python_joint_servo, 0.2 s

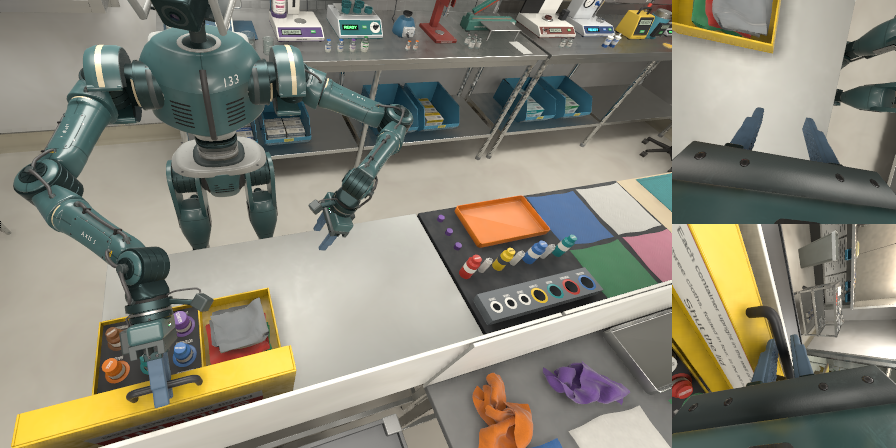R joints 83 18 -78 61 37 -53 -38, 761 -119 327, 85 3 -53, 53 2 85, 19. L joints 63 65 -67 111 94 -80 -49, 412 242 198, -2 -34 -94, -100 2 1, 56. Torso joints 488. Base. Camera 944 36 961, -58 26 -77, 27 96 13
right.servo_j([1.448, 0.322, -1.354, 1.073, 0.639, -0.932, -0.655])
right.gripper.move(0.019)
left.servo_j([1.102, 1.139, -1.164, 1.938, 1.648, -1.396, -0.852])
left.gripper.move(0.056)
torso.move(0.488)
base.move(0.000, 0.000, 0.000)

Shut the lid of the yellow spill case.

right.servo_j([1.445, 0.342, -1.352, 1.116, 0.623, -0.947, -0.634])
